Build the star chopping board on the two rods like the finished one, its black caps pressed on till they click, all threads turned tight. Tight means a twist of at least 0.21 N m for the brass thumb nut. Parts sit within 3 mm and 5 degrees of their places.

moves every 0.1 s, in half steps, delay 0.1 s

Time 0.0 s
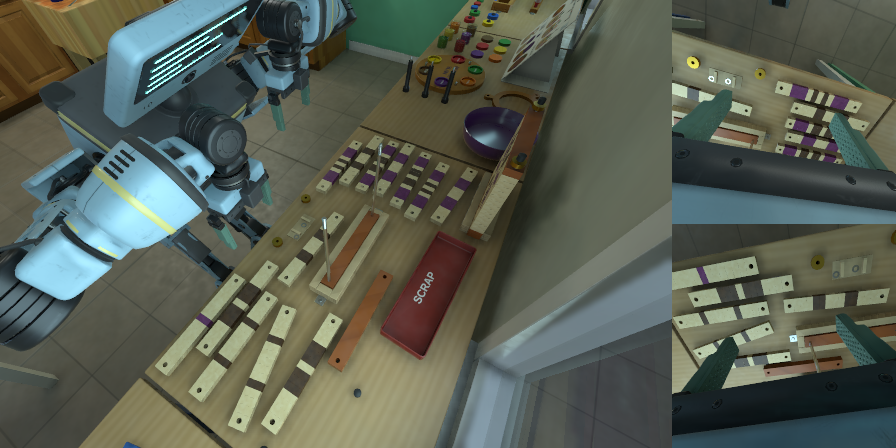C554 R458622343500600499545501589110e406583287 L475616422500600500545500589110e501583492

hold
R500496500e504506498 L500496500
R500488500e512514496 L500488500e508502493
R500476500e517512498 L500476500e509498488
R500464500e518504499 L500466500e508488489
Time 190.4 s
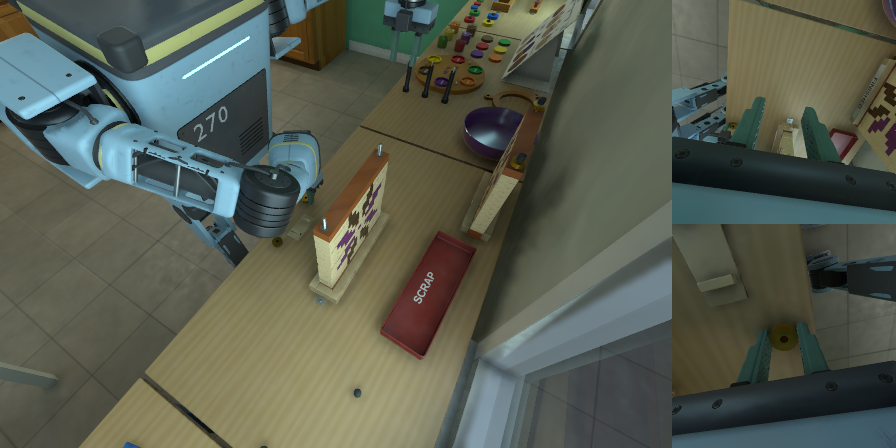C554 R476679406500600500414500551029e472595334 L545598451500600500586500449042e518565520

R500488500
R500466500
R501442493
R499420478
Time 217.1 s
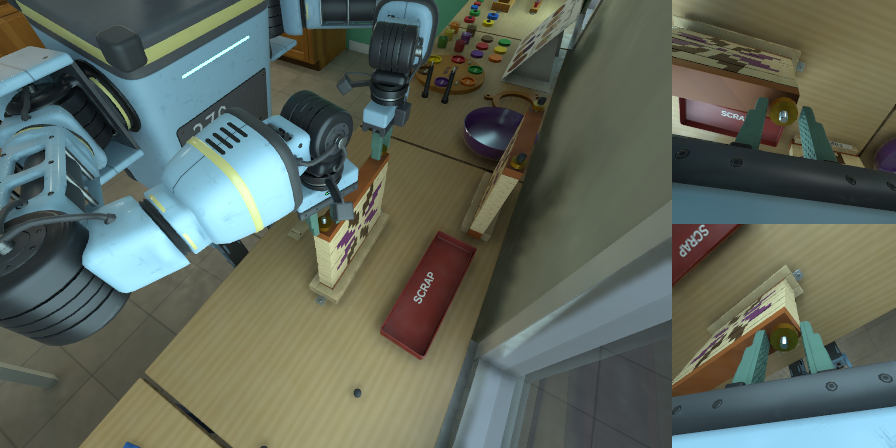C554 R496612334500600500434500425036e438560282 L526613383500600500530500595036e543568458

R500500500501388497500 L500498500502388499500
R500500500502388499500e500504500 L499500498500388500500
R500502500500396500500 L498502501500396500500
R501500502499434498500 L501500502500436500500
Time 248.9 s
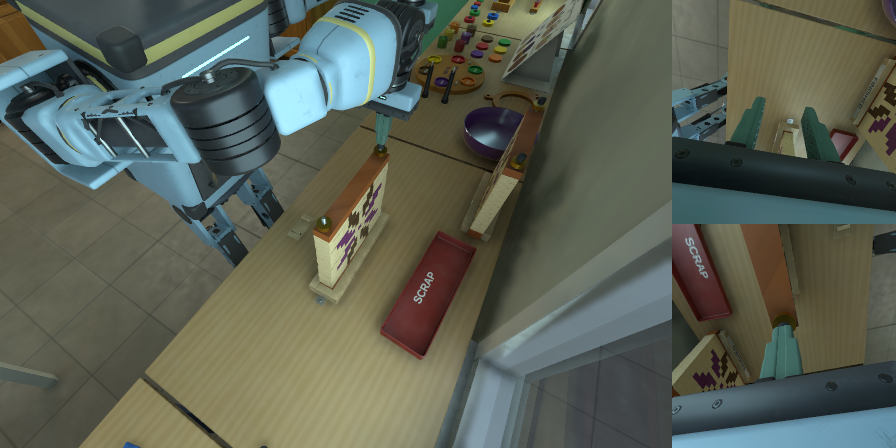C554 R525605384501600500414501551000e472551326 L544598451500600500586500449042e518565520

R500530500
R500532500
R500532500
R499530498
R499520498
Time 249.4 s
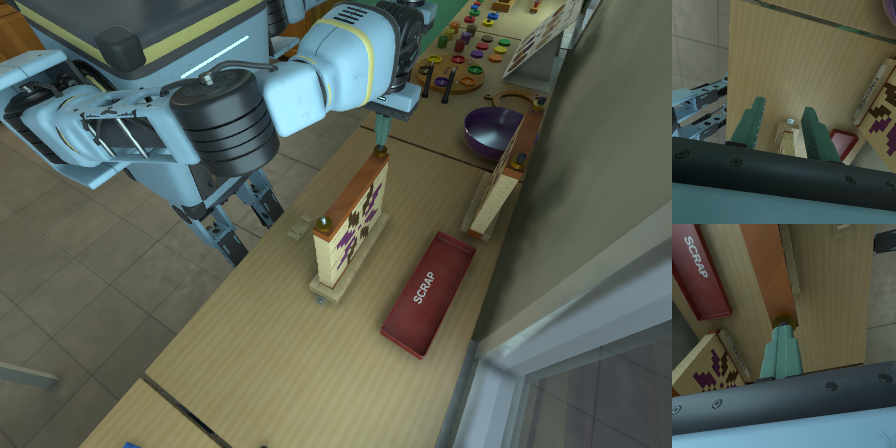C554 R525606384501600501414501551000e472551326 L544598451500600501586500449042e519565520

R500510500
R500500500
R500490500
hold
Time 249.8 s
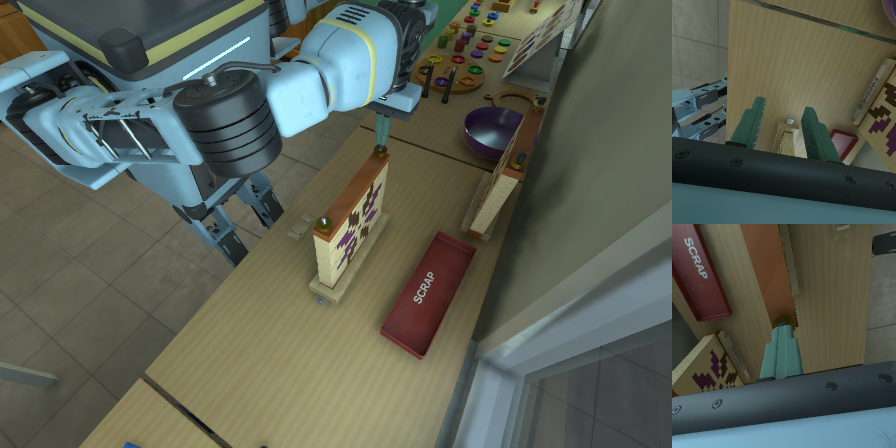C554 R525605384500600500414500551000e472551326 L544598451500600500586500449042e519565520

R500494500
hold
hold
R500500500500500500526
hold
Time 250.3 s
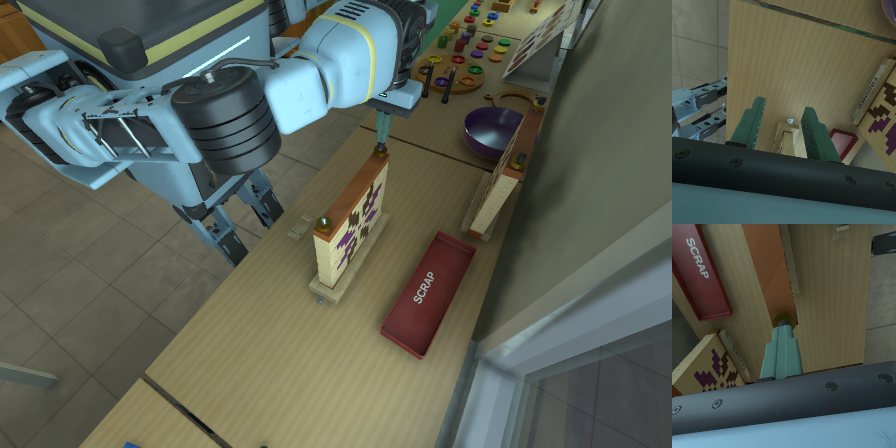C554 R525604384500600500414500551000e472551327 L544598451500600500586500449042e518565520

hold
hold
R500504500
R500510500
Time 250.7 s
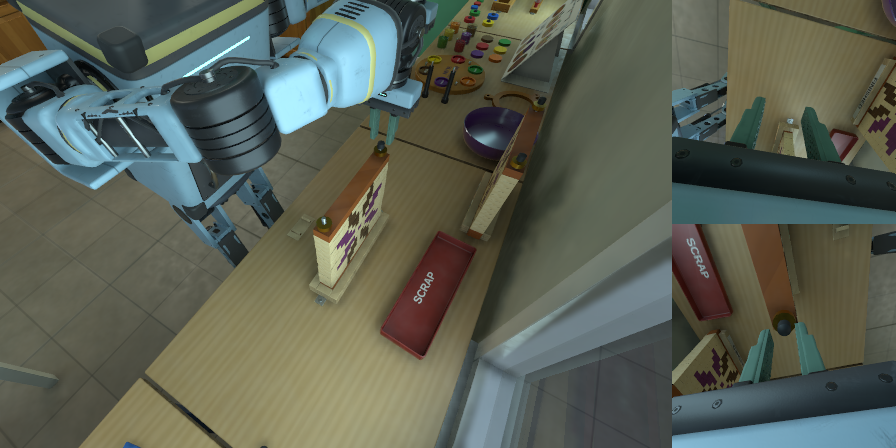C554 R525604384500600500414500551026e472551327 L544598451500600500586500449042e518565520

R500518500
R500520500e500504500
R500518500e500502500
R500510500
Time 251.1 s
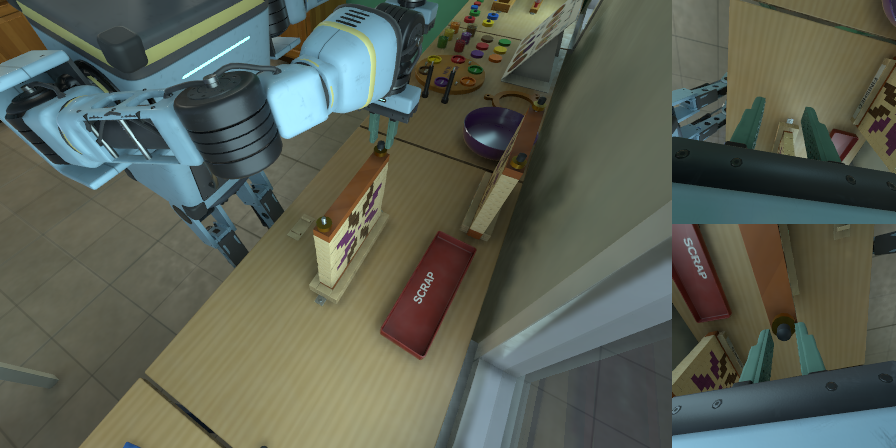C554 R525607384500600500414500551026e472552326 L544598451500600500586500449042e518564520

hold
hold
hold
R500500500500500500474
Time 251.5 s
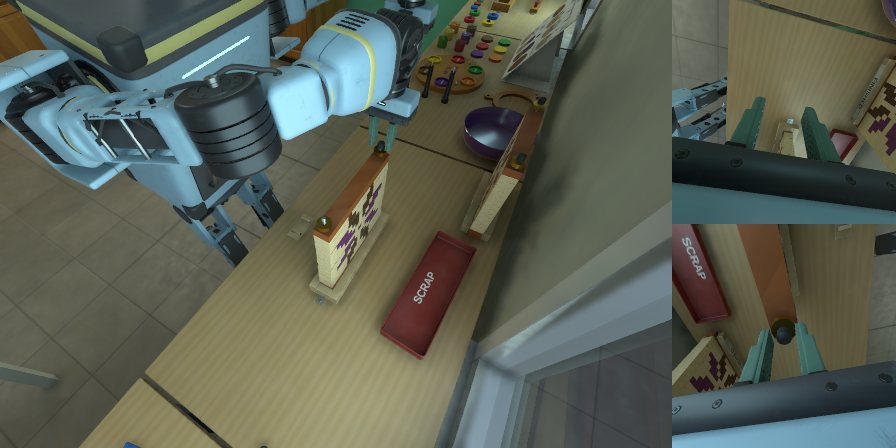C554 R525608384500600500414500551026e472552326 L544598451500600500586500449042e518565520

hold
hold
hold
hold
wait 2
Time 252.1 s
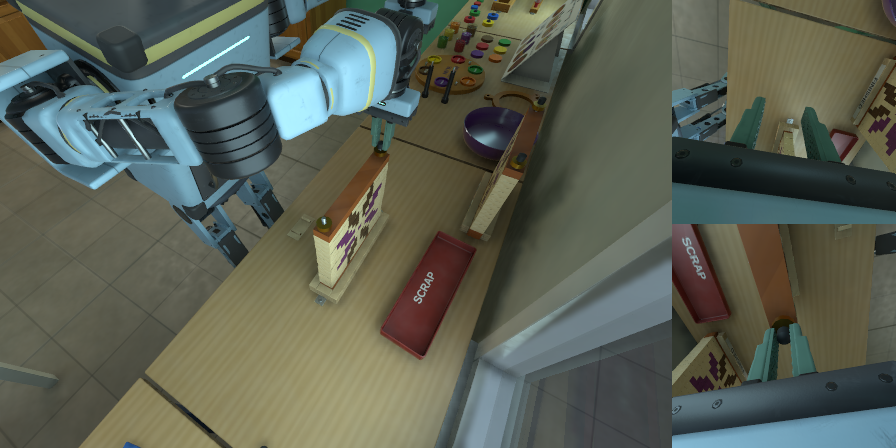C554 R525608384500600500414500551015e472552326 L544598451500600500586500449042e518565520

R500498500
R500496500
hold
hold
hold
R500496500500500500519
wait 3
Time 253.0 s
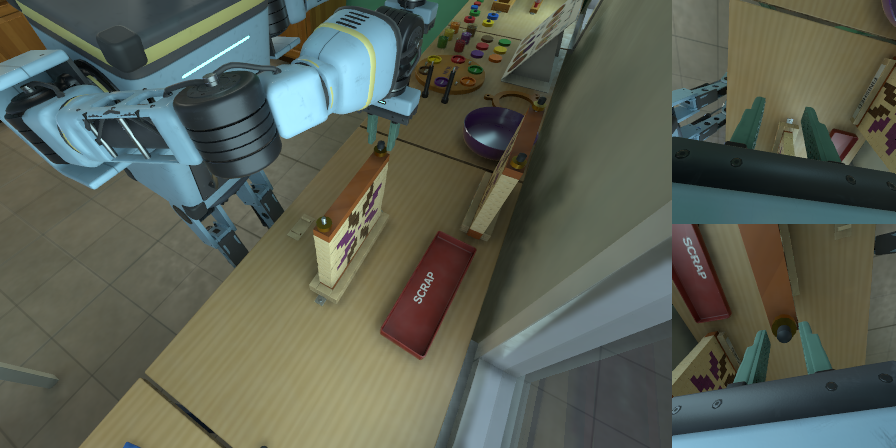C554 R525608384500600500414500551034e472552326 L544598451500600500586500449042e518565520

R501488497
R500464496
R503458471
R506474431
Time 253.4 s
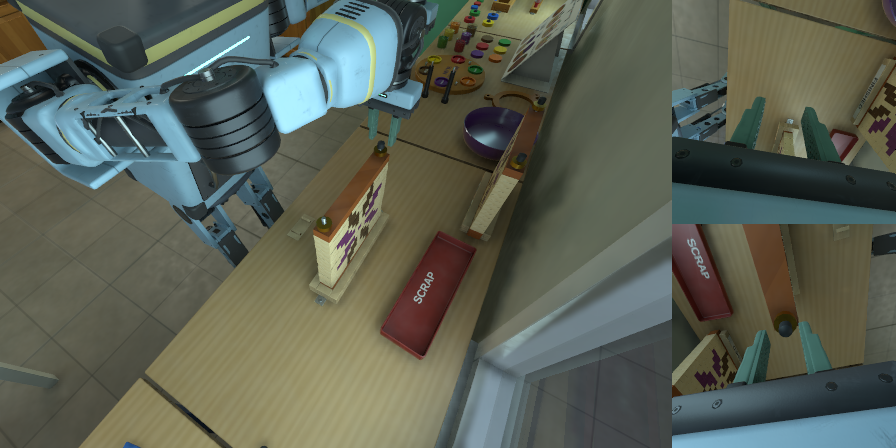C554 R525602381500600500414500551034e471549325 L544598451500600500586500449042e518565520

R506494401e474498439
R503506392e470502432
R496514395e466508432
R488522397e463514431
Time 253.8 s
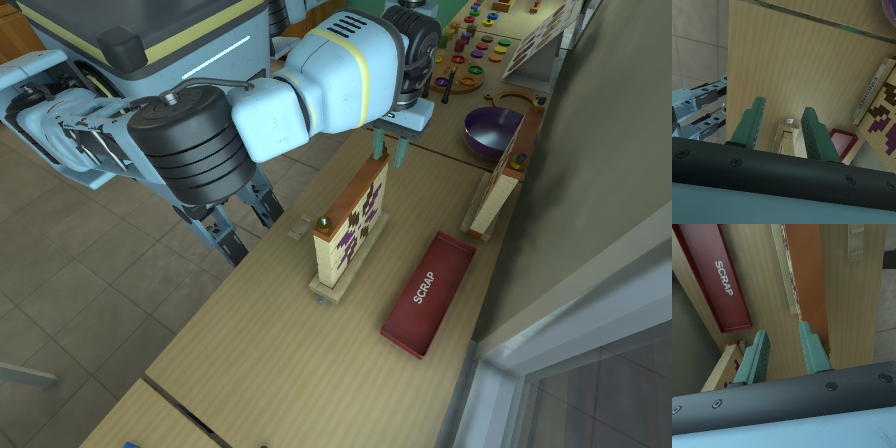C554 R526603359500600500414500551034e465550311 L544598451500600501586500449042e519565520

R481524399e457514433
R474536402e455522433
R469540405e451522435
R461546412e448524437
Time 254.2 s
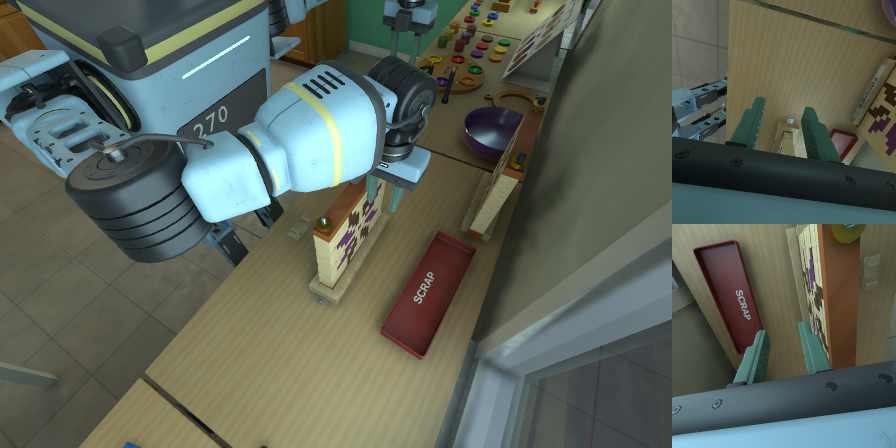C554 R521609337500600500414500551034e454554296 L544598451500600500586500449042e519565520

R458548418e443524442
R453550421e442524447
R451552422
R450556420
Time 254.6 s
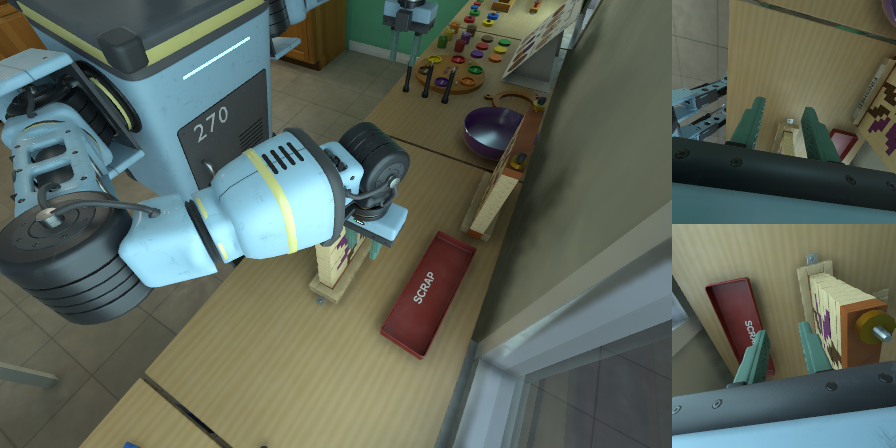C554 R510621319500600500414500551034e441560284 L544598451500600500586500449042e519565520

R452554424
R451554422
R451554422e438520470
R451554422e438516474
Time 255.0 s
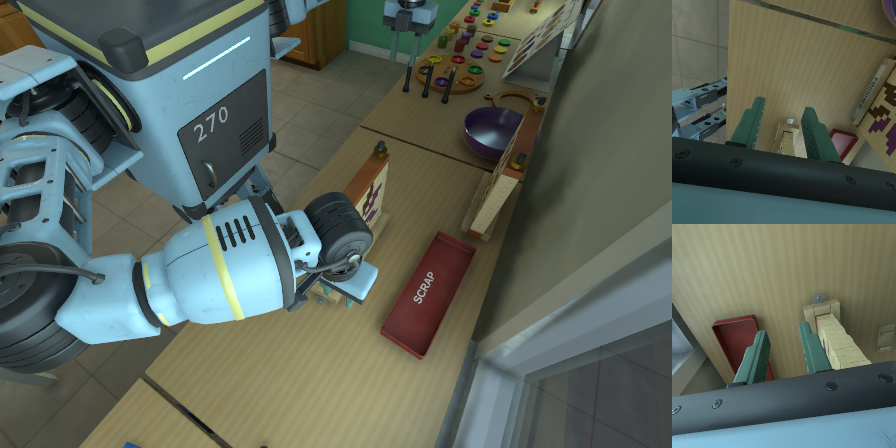C554 R500632302500600501414499551034e427566276 L544598451500600500586500449042e519565520

R452552424497500499500
R451554422
R449554423
R451552422
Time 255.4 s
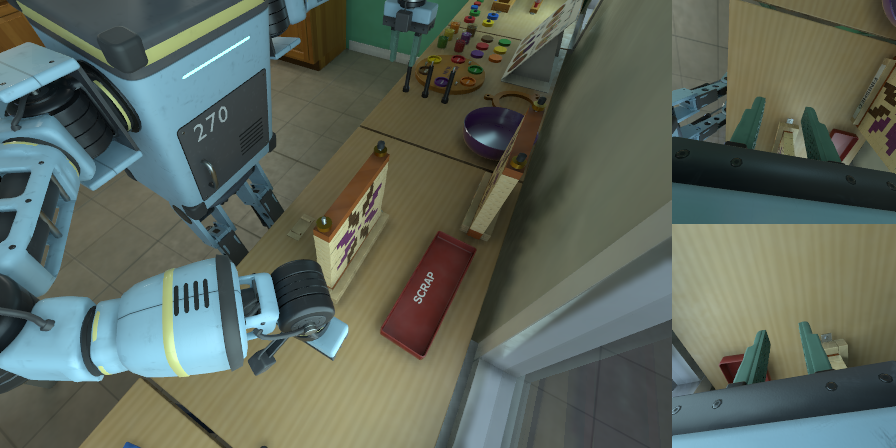C554 R489644285500600500414500551034e414571271 L544598451500600500586500449042e519565520

R451552422e452516492
R451554422e458514493
R451554422e461516496
R449556423e467520498
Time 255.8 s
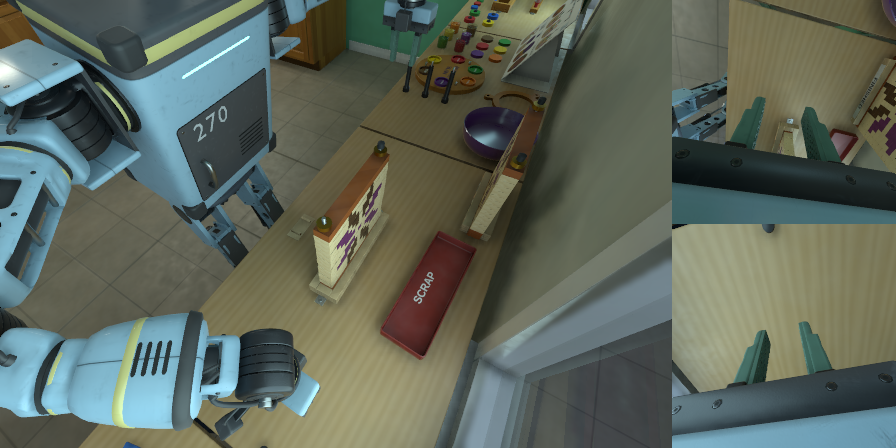C554 R478656268500600500414499551034e405575270 L544598451500600500586500449042e518565520

R451550422e471518497
R452552424e477520499
R460544435e485518501
R473526455e492510502
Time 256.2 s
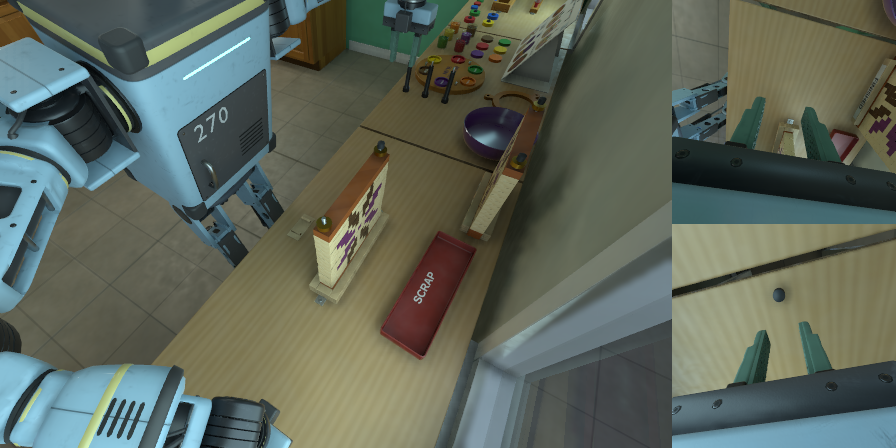C554 R468667252500600501414499551034e400579270 L544598451500600500586500449042e519565520

R485516476
R493508490
hold
hold
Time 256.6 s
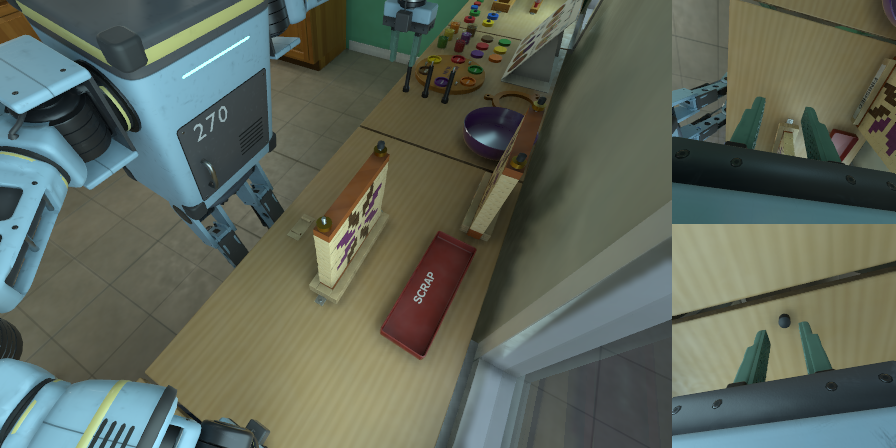C554 R466669249500600500414500551034e399580270 L544598451500600500586500449042e518565520

hold
R501518502500500500496
R501534502
R499538503
R501532502
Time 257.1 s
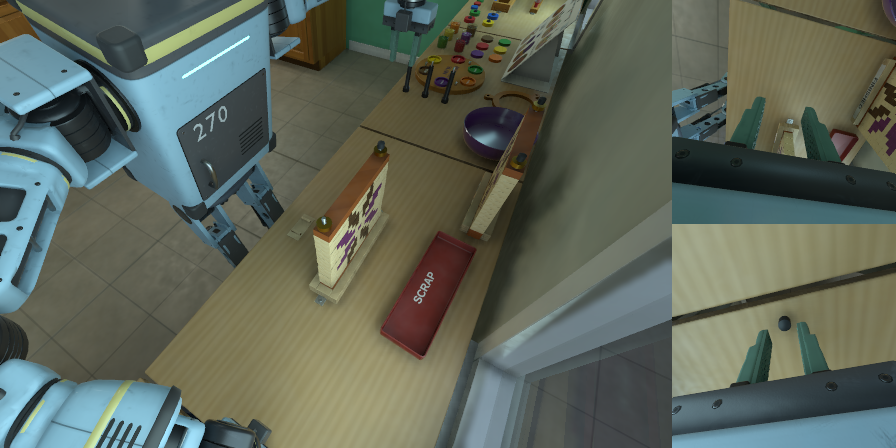C554 R466674249500600501414499551030e401583271 L544598451500600500586500449042e518565520

R500528500
R500522500
R500512500
hold
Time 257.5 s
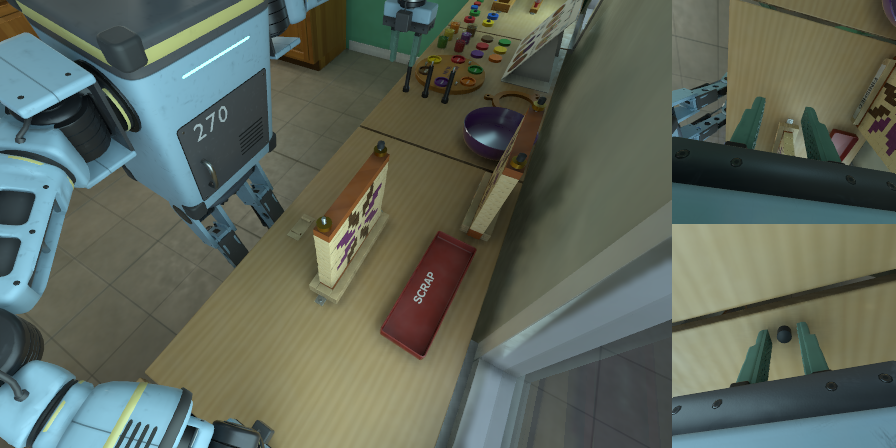C554 R466679249500600501414500551030e403585271 L544598451500600500586500449042e518565520

hold
hold
R500500500500500500470
hold
hold
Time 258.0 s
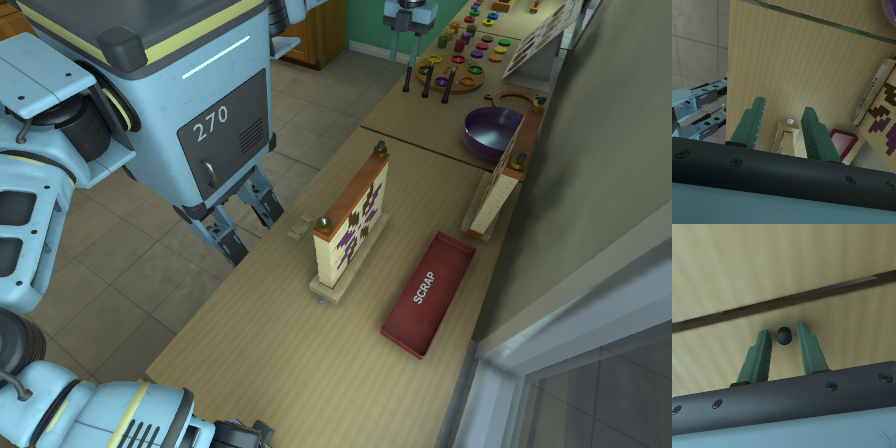C554 R466680249500600500414500551020e403585271 L544598451500600500586500449042e518565520

hold
hold
hold
R500488500
R500466500
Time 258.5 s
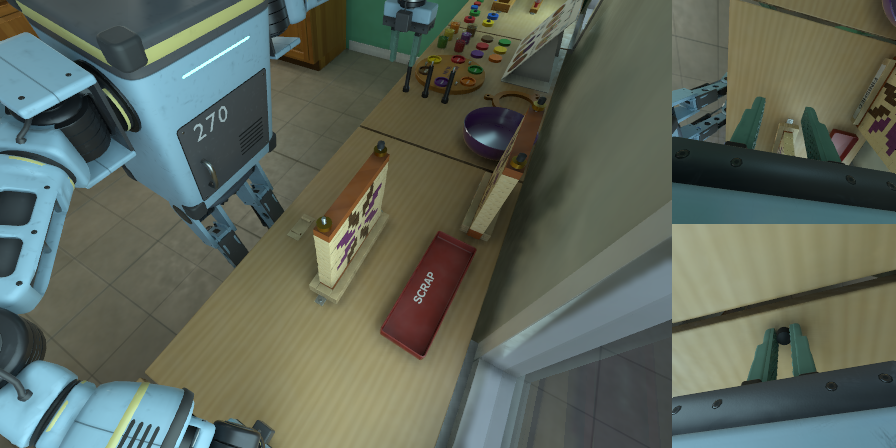C554 R466679249500600501414500551015e402585271 L544598451500600500586500449042e518565520

R502438504
R504416512e476458493
R508406523e477454495
R513406536e479460495
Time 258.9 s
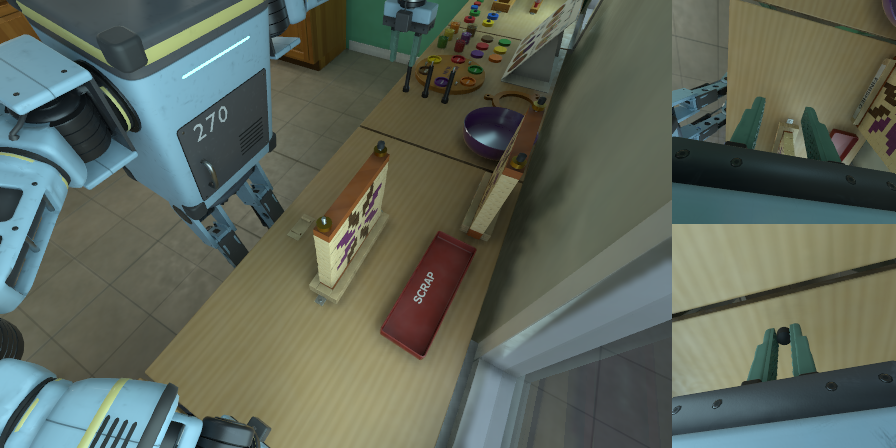C554 R467664251500600500414500551015e397577270 L544598451500600500586500449042e518565520

R518412550
R522422561
R526426565
R527434572
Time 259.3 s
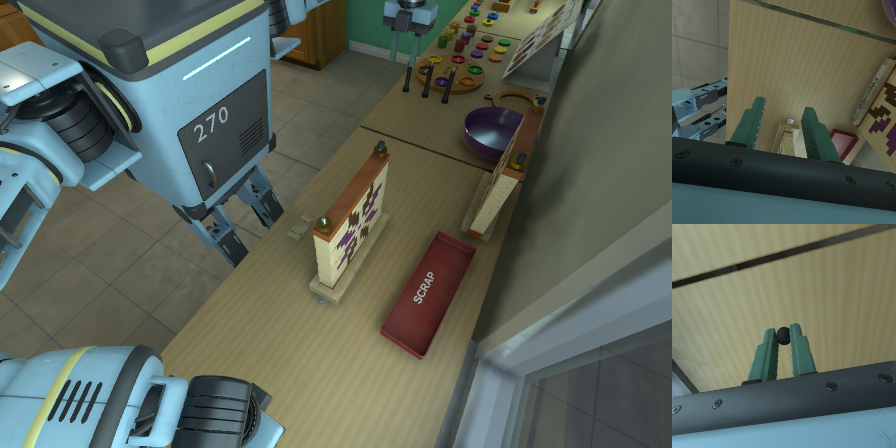C554 R471646262500600500414500551015e396571269 L544598451500600500586500449042e519565520

R528434576
R527434574e522472502
R527434574e529470503
R528434573e534472504
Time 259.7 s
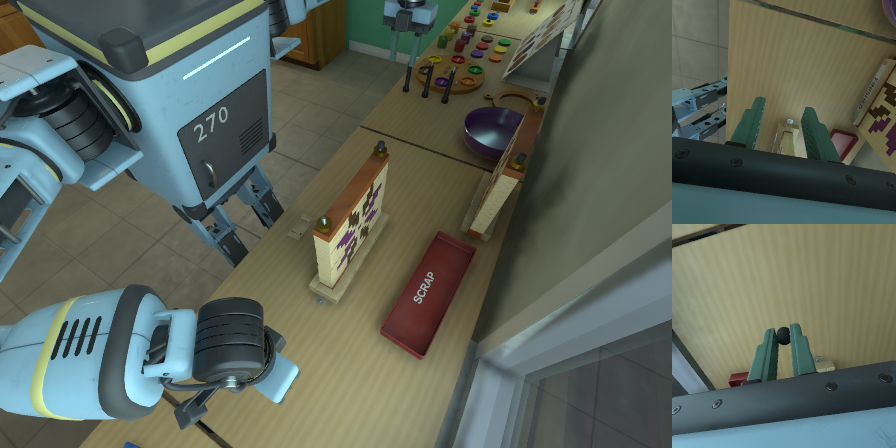C554 R476631278500600499414500551015e400565270 L544598451500600500586500449042e518565520

R527438574503500501500e537474505
R528432576
R527434574
R528434573
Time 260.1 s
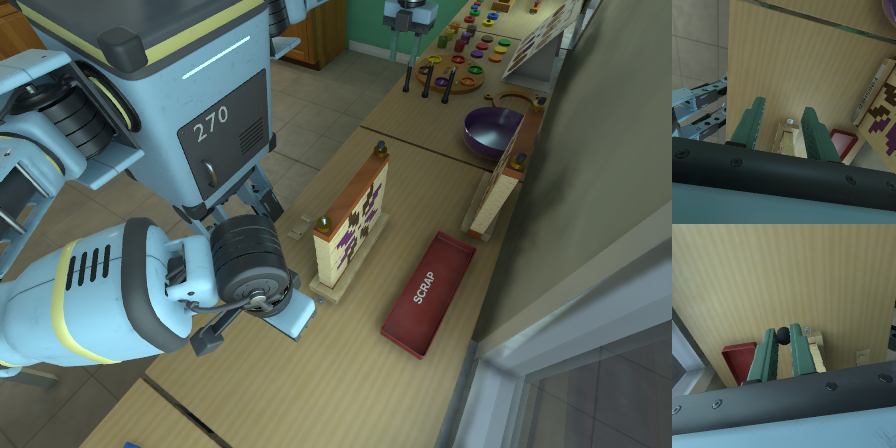C554 R482616295500600500414500551015e409559271 L544598451500600500586500449042e519565520

R528438576
R528442581e554462521
R530454584e560462527
R533470589e566472530
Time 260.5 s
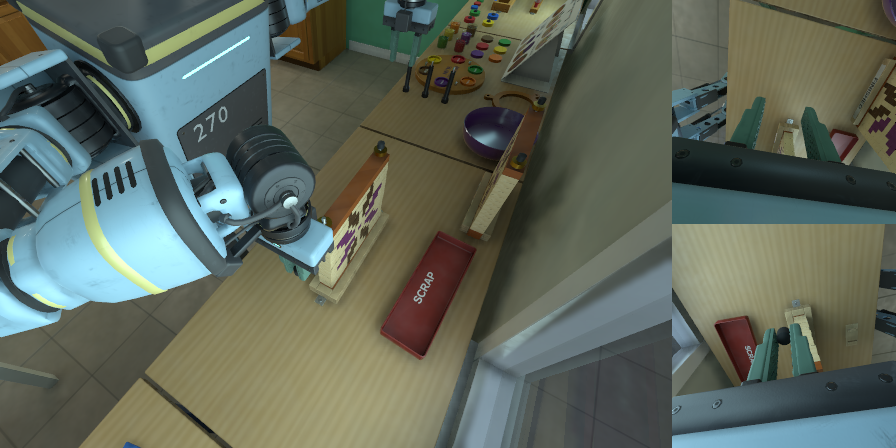C554 R488603312500600500414500551015e421551276 L544598451500600501586500449042e519565520

R534488593e571482534
R533508591e569492535
R528514573e556498531
R519518551e539502522
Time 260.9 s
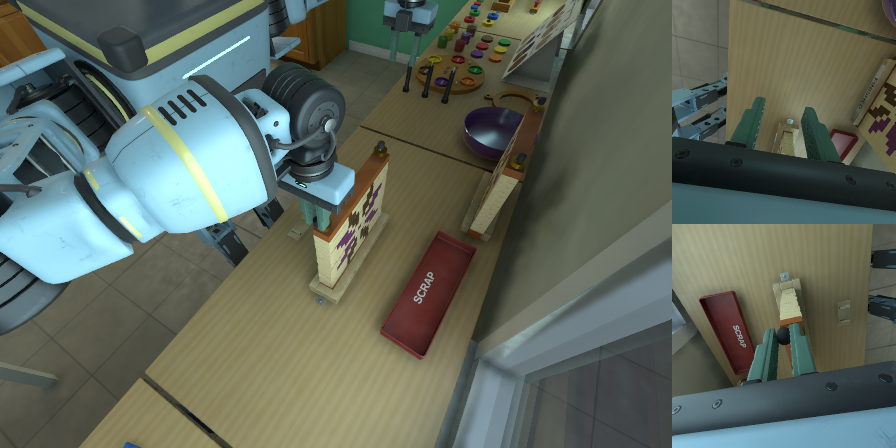C554 R495602332500600499414500551015e436549283 L544598451500600500586500449042e518565520

R510512527
hold
hold
hold
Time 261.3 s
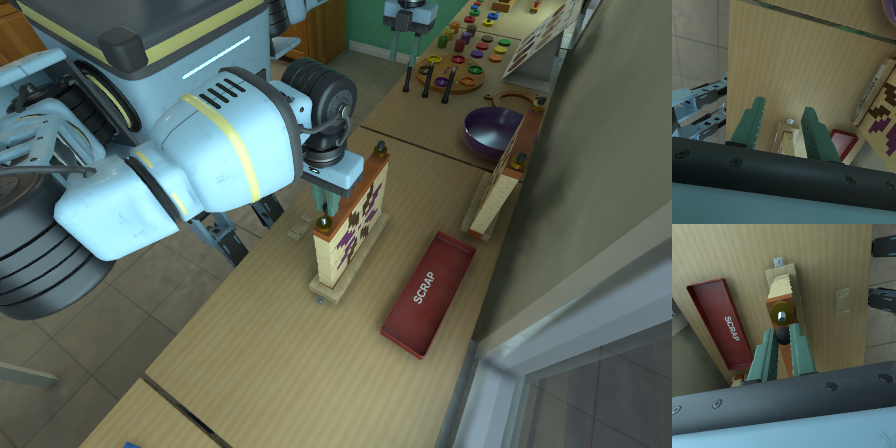C554 R497604337500600500414500551015e439549285 L544598451500600500586500449042e518565520

hold
R490502485
R481504474
R486506483
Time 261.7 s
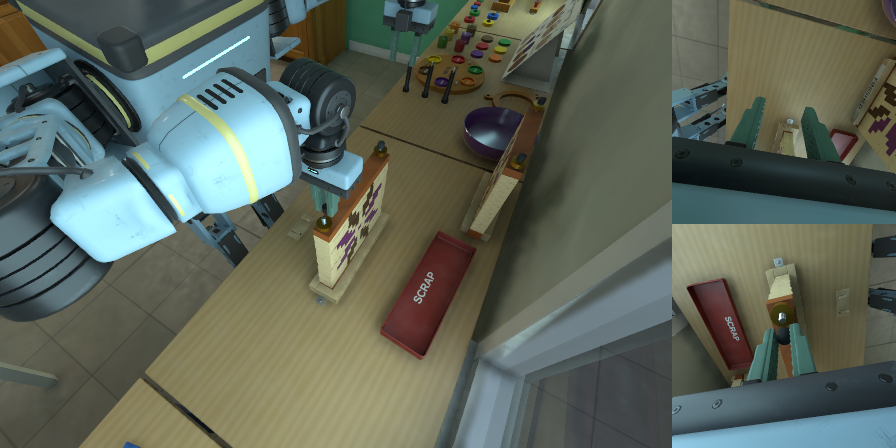C554 R496604335500600500414500551015e436550283 L545598451500600500586500449042e518565520

R499506498
R505506504
R505506504
R504506503
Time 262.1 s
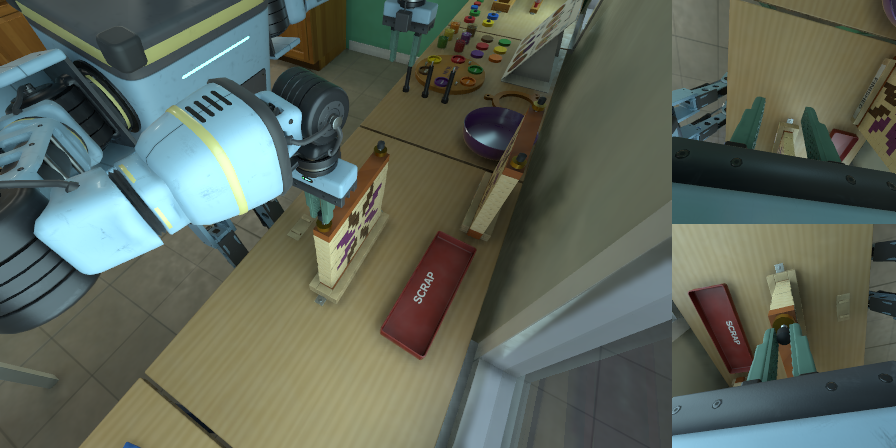C554 R495605334500600500414500551015e436550283 L544598451500600500586500449042e518565520

R501506502
R500508500
R500508500
hold
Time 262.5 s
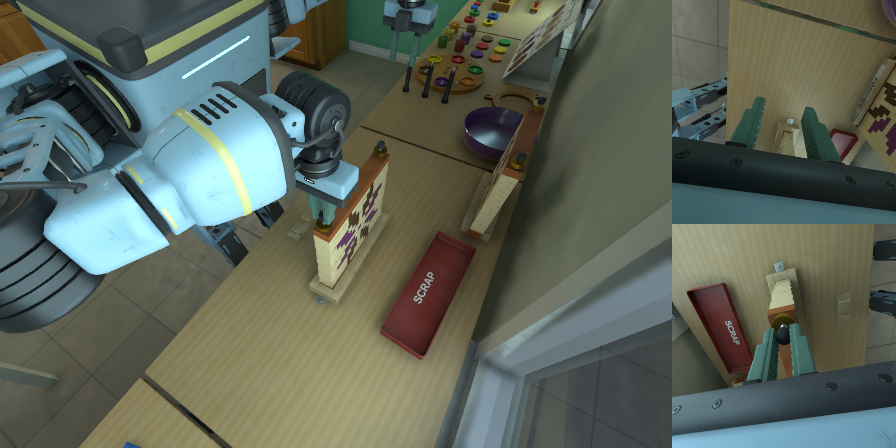C554 R496607334500600500414500551015e437551283 L544598451500600500586500449042e518565520

hold
hold
R500506500
R500510500
R500514500
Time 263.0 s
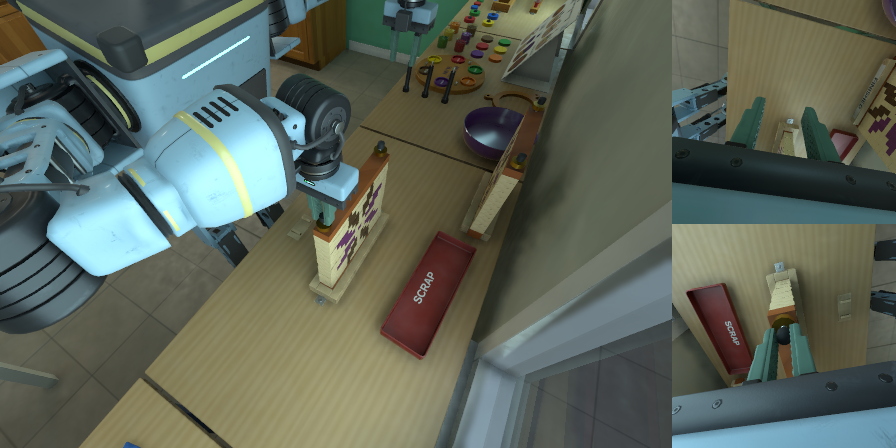C554 R496608334500600500414500551015e437552283 L544598451500600500586500449042e518565520

R500516500
R500520500
R500524500
hold
